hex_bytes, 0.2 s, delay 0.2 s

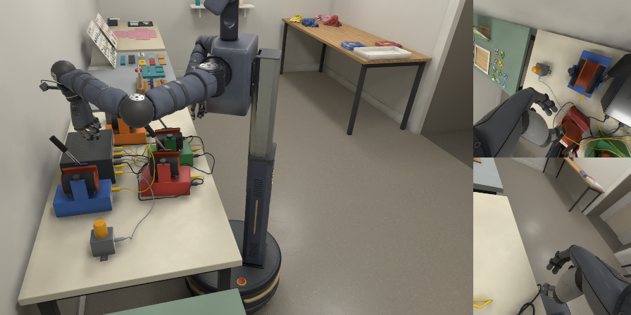R -183 801 1721, -13 99 -4, 59 11 80, 26, tips 15 26 124, 24 67 125, 6 67 125, -10 40 66, -22 39 60. L -469 579 1110, 35 74 57, 1 -61 79, 29, tips 15 -25 124, 23 -68 126, 6 -69 125, -10 -40 66, -22 -39 59. Base. Camera 1711, 2 52 85, 100 -4 0

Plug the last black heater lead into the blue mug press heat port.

84273D87E7EF7A0532BAD800800800800800800800800800800800800800800800800800800800800800B29800800800800800800800800800800800800800800800800800800
